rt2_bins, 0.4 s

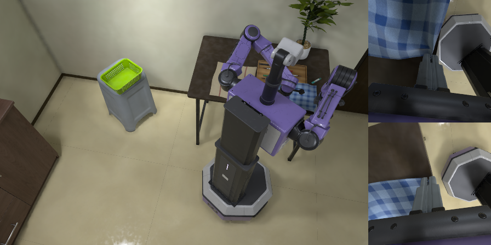R 447 -147 787, 3 1 -100, -86 -51 -3, 2. L 334 33 787, 2 1 -100, -86 -51 -2, 2. Base. Camera -754 -349 2186, 35 42 -84, 73 -69 -4

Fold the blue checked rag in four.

0 100 112 129 128 128 128 255 96 109 128 128 128 128 255 128 128 128
